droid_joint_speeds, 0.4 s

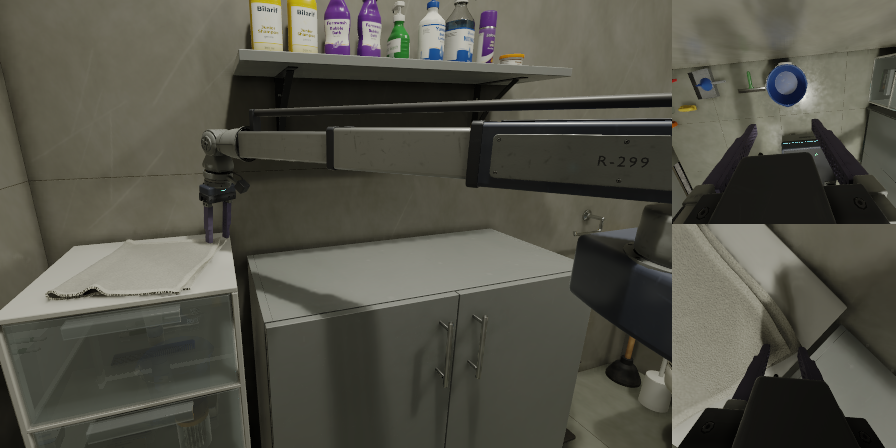R joints 53 223 223 0 -81 0, 576 -882 906, 9 -13 -99, -81 -59 0, 40. L joints 0 163 180 0 -90 0, 793 169 904, 0 0 -100, 0 -100 0, 80. Torso joints 653. Camera 561 53 1182, -30 -92 -27, -95 31 0

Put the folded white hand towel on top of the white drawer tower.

[0.00, 0.000, 0.000, 0.00, 0.00, 0.00, 0.50, 0.00, 0.000, 0.000, 0.00, 0.00, 0.00, 0.00, -0.015]
